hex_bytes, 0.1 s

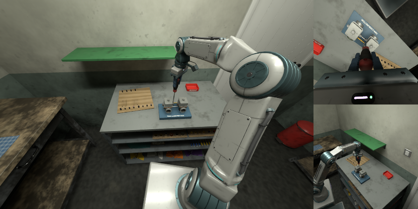R 126 385 554, -3 100 4, -67 1 -74, 31. Camera 672, 0 72 69, 100 0 0

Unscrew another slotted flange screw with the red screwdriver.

8057E78007CB7FA555CB6
